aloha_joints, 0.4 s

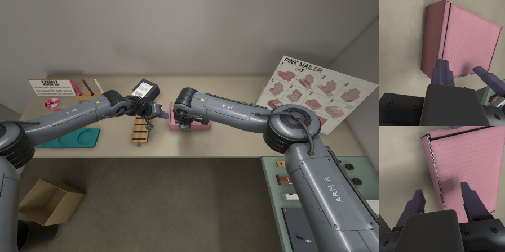R joints 86 3 -104 70 -66 -17 66, 589 22 100, 34 2 -94, 94 0 34, 65. L joints 87 35 -114 78 -28 14 143, 632 126 102, 27 -55 -79, -3 -83 56, 0. Torso joints 617. Base. Head 0 62. Camera 224 0 751, 47 0 -88, 0 -100 0
[1.523, 0.616, -1.995, 1.364, -0.487, 0.249, 2.495, 0.00, 1.495, 0.055, -1.817, 1.222, -1.149, -0.298, 1.151, 0.69, 0.617, 0.000, 0.000, 0.000, 0.001, 1.080]

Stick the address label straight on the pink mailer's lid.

[1.674, 0.654, -2.141, 1.451, -0.466, 0.164, 2.179, 0.34, 1.506, 0.295, -1.734, 1.259, -0.991, -0.172, 1.072, 0.30, 0.618, 0.000, 0.000, 0.000, 0.000, 1.080]
